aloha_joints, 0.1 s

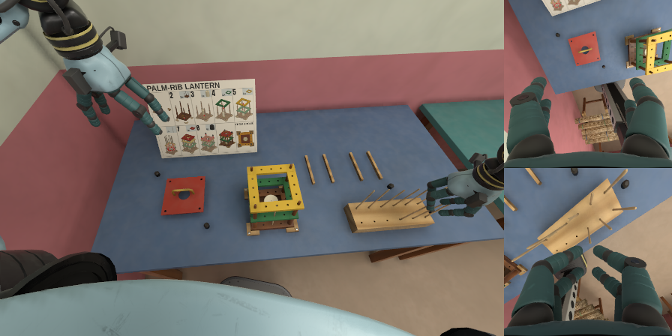R joints 106 83 -122 102 -91 74 -51, 419 -440 218, 0 0 -100, -34 -94 0, 13, tips 19 -15 130, 19 15 130, -19 14 131, -19 -14 131. L joints 103 76 -79 118 -75 109 -44, 382 310 435, 0 0 -100, 0 -100 0, 112, tips 19 66 131, 19 -66 131, -19 -66 131, -19 66 131. Torso joints 813. Base. Camera 122 12 720, 54 10 -84, 17 -98 0
[1.799, 1.320, -1.371, 2.068, -1.309, 1.909, -0.772, 1.00, 0.019, 0.066, 0.131, 0.019, -0.066, 0.131, -0.019, -0.066, 0.131, -0.019, 0.066, 0.131, 1.858, 1.444, -2.132, 1.773, -1.593, 1.289, -0.897, 0.12, 0.019, -0.015, 0.130, 0.019, 0.015, 0.130, -0.019, 0.014, 0.131, -0.019, -0.014, 0.131, 0.813, 0.000, 0.000, 0.000]

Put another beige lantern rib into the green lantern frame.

[1.799, 1.319, -1.371, 2.067, -1.309, 1.909, -0.772, 1.00, 0.019, 0.066, 0.131, 0.019, -0.066, 0.131, -0.019, -0.066, 0.131, -0.019, 0.066, 0.131, 1.837, 1.436, -2.143, 1.763, -1.597, 1.256, -0.898, 0.12, 0.019, -0.015, 0.131, 0.019, 0.015, 0.131, -0.019, 0.014, 0.131, -0.019, -0.014, 0.131, 0.813, 0.000, 0.000, 0.000]
